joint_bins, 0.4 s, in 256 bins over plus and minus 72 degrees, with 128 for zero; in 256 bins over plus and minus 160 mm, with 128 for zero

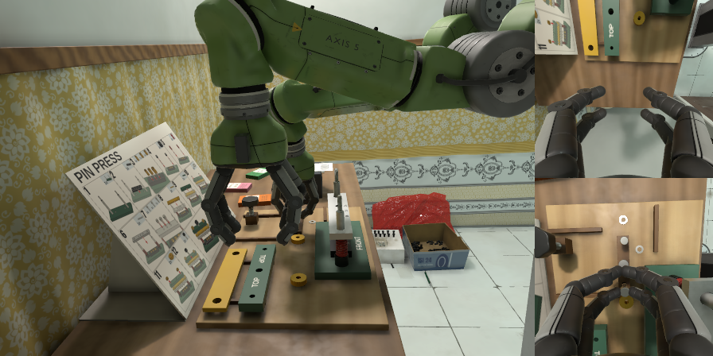R joints -24 -6 42 54 26 -119 -116, 463 -90 70, 0 -26 -97, -100 0 0, 0, tips 18 -8 143, 18 3 141, -18 13 145, -18 -12 146. L joints 11 -11 55 67 58 -146 48, 485 275 196, 0 0 -100, -100 0 0, 52, tips 18 34 147, 18 -34 147, -18 -34 146, -18 34 147. Torso joints 821. Base. Camera 393 753 420, 14 -94 -31, -99 -12 -9

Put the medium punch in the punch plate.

125 116 148 136 140 106 141 12 128 114 134 128 147 138 128 145 138 128 111 138 128 128 128 128 128 128 128 107 128 128 128 128 128 128 128 128 128 128 128 128 128 128 128 128
